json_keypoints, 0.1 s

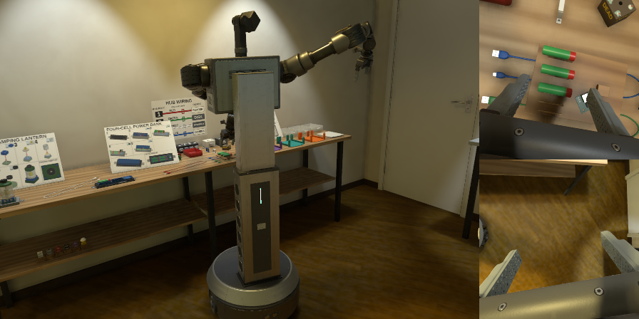R 103 -778 511, 41 -14 -90, 36 -88 30, 110. L 473 -13 92, 48 10 -87, 20 -98 0, 80. Base. Camera -1634 553 623, 92 -28 -28, -31 -95 -4
{"right": {"points": [53.8, -761.0, 619.2, 79.5, -720.7, 491.4, 126.9, -835.1, 530.9]}, "left": {"points": [416.1, -24.5, 197.4, 483.1, -61.6, 92.4, 463.2, 36.2, 92.6]}, "base": [0.0, 0.0, 0.000]}

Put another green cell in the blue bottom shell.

{"right": {"points": [53.7, -761.3, 619.0, 79.4, -720.9, 491.2, 126.8, -835.3, 530.7]}, "left": {"points": [417.2, -24.6, 176.9, 483.8, -62.4, 71.9, 464.4, 35.5, 71.8]}}
